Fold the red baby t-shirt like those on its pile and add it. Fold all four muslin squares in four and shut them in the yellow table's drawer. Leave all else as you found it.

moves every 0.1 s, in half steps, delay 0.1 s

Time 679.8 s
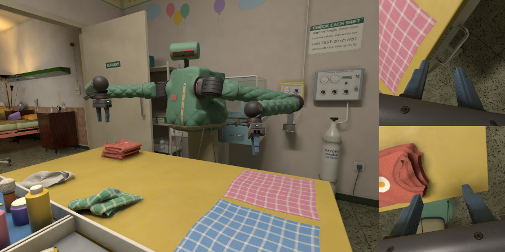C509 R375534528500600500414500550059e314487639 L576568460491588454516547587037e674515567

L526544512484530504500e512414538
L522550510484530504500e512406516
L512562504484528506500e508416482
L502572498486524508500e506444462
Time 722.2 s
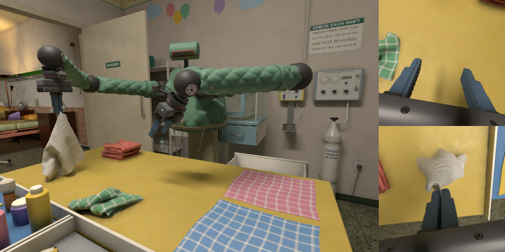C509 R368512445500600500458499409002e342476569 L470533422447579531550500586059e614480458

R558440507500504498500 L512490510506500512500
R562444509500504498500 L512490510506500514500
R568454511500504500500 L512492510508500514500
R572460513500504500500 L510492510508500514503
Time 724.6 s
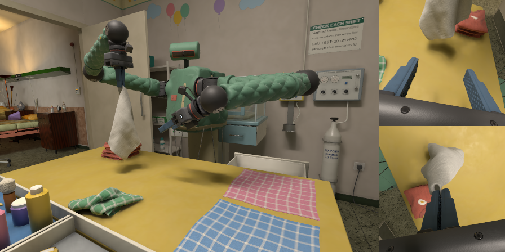C509 R429489456500600500449500414002e356458558 L478530427425550544551500586068e628486468

hold
hold
hold
L500496504
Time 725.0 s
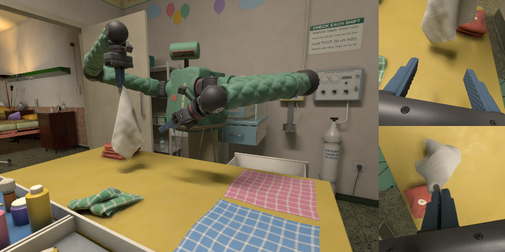C509 R429489456500600500449500414002e356458558 L478530427425550544551500586068e628486468

hold
hold
hold
hold
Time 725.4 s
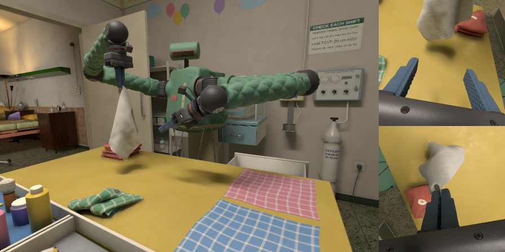C509 R429489456500600500449500414002e356458558 L478530428425550544551500586068e628486468

hold
hold
hold
hold
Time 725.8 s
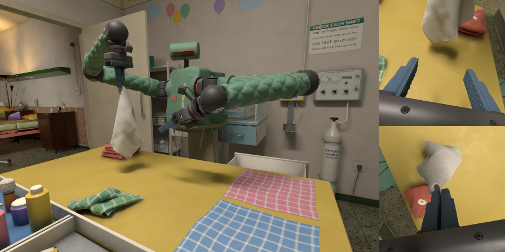C509 R429489456500600500449500414002e356458558 L478530428425550544551500586068e628486468

hold
hold
R512496506500508500500 L506496496498500498500
R528494508500516500500 L512494490498500496500
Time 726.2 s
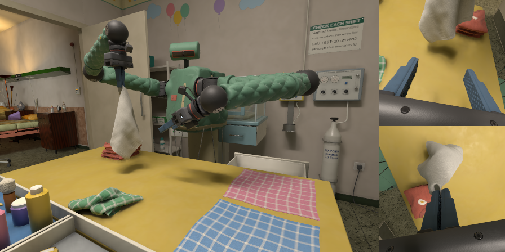C509 R429489456500600500449500414002e356458558 L478530427425550544551500586068e628486468

R544492509500524500500 L520492482498500494500
R554492513500532500500 L526492474496500492497
R560492515500536500500e532488474 L530492472494500492500
R558492513500536498500e532486476 L528492472494500492500
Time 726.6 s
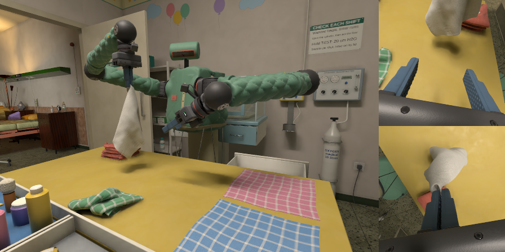C509 R438488458500600500433500426002e359457555 L483529422428554543551500586065e628486468

R556492513500536498500e532490476 L528492472496498492500
R554496513500534500500 L526492474496500492500
R552494513500534500500 L526492472494500492500
R552494513500536500500 L526492472494500490497
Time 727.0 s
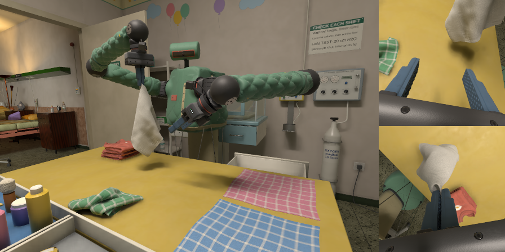C509 R450488460500600500416500445002e364453552 L489528416431560540551500586065e629486469

R554494513500536498500 L526492474494500490500
R552496513500536498500 L524492474496500492495
R550496513500536500500 L524494474496500492500
R548496513500534500500 L524494474494500490500
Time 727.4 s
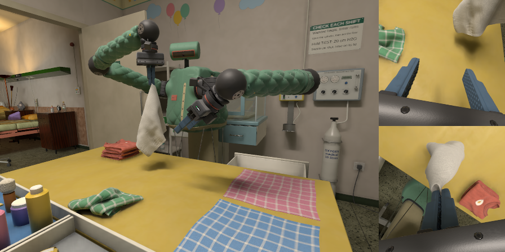C509 R461487462500600500405500469002e369450548 L494527409435565538550500586065e629485469

R546496513500534500500e534488480 L524496476494500490500e486490488
R546496513500534500500e536486480 L524496476494500490500
R546496513500536500500 L524494476494500492500
R544498511500536498500 L524496478496500492497
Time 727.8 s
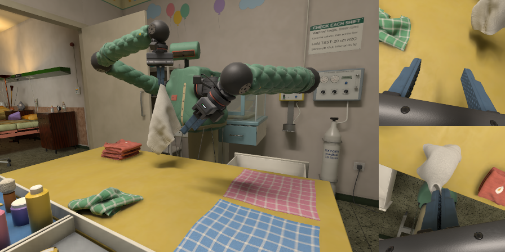C509 R471487464500600500400500494002e375446546 L499527403439571535551500586060e628484468

R544498511500536498500 L524496476496500492500
R542498512500536500500 L522496476496500492500
R540498512500534500500 L522496480496500494500
R542498514500536500500 L524496478496498494500
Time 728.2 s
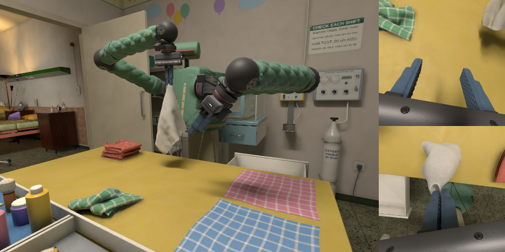C509 R480487465500600501402500520002e380444543 L504527398443575534551500586057e627484468

R540498512498536500500e536486484 L524496478496500494500
R540498512498536500500 L522496480496500492497
R538498512500534500500 L522496480496500492500
R538502512500534500500 L522498480496500492500
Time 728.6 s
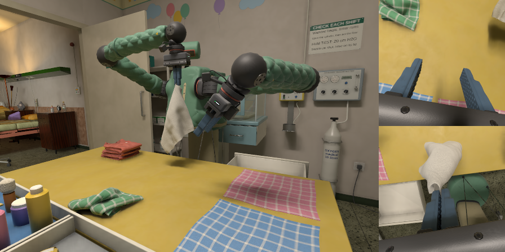C509 R489488467500600500410500545002e385439542 L509527393447579531550500586054e627483467

R538502512500536500500 L522498476494500492500
R538502512500536500500 L520496476494500492497
R538504512500536500500 L518494476494500490500
R534508512500534498500e534494486 L516494476492500486495
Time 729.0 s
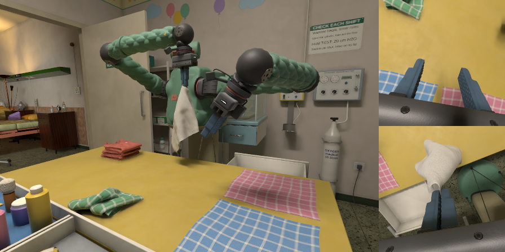C509 R497489469500600500425500566002e391436540 L514527387451582529550500586051e626483466

R514520506500524498500 L508498476488500480500
R488530500500514500500 L500500480484500474495
R460542494500506500500 L494502486486500476500
R444548491 L492506492488500480497
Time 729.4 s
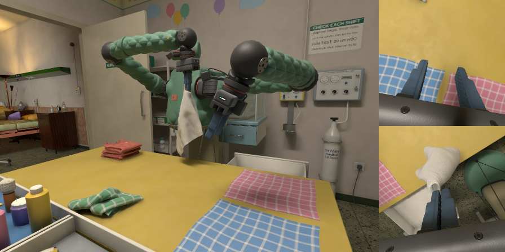C509 R498494469500600501436500577002e393436539 L515528382464591521550500586041e622481464

R438550489 L496508496490500484500e474488482
R440550487 L498508500492500486500
R442550489498498500500 L496506504492500486500
R440550487498496500500e472538502 L492508510492500488496
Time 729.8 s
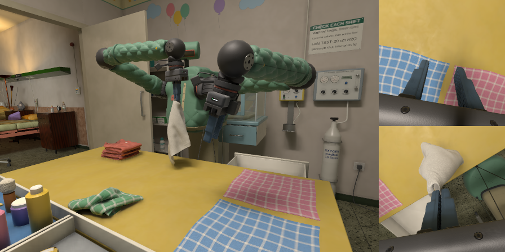C509 R485506466501600501436500577002e384443541 L514530380475596515550500586038e619479462

R440550487500492500500 L486506512494500488500
R438550487500490500500 L484508514494500490500
R440550489500490500500 L482508512494500490500
R438550489500488502500 L482508514494500490500
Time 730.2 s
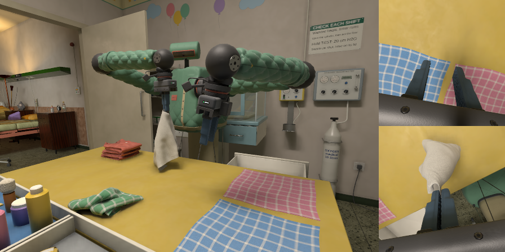C509 R473517462501600500432500573002e376449543 L511533382482598510550500586034e617479460

R438550487498486502500 L478508516494500490500
R440550487498484500500e478542504 L480508516494500492500
R440552487500482500500 L480508518496500492500
R442554489500478500500 L480508518496500490500
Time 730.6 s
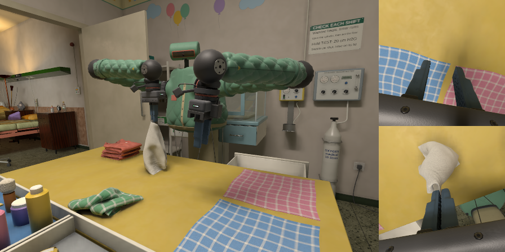C509 R460528459500600500424500565002e369457546 L507535385489599506550500586034e615478459

R442552489500474500500 L480508518494500490500
R440554489500470500500 L478508520494500490500
R442552489498468500500e486544502 L478506522494500492500
R444554489498466500500e488542502 L478506524496500492500
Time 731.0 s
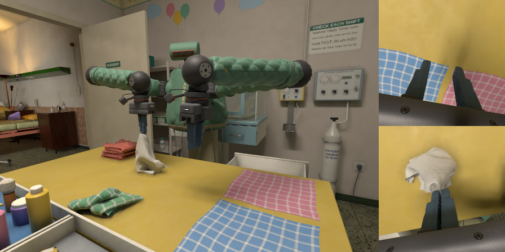C509 R448540456500600501413500549002e363466549 L503538388496600502550500586034e612478457

R448550489498466500500 L478506526496500494500
R450548491500466502500 L478506524498500496500
R452546491500464500500 L476504526
R456542491498464500500 L476502524
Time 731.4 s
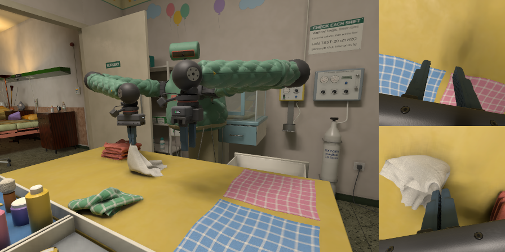C509 R437551453500600501403500526002e359473551 L498540393500600500550500586034e609477455

R458542492498464500500 L476502526
R460540492500464500500e500532496 L476502526e476492488
R462536492500466500500 L476500526e474492486
R464534494500466502500 L476498524
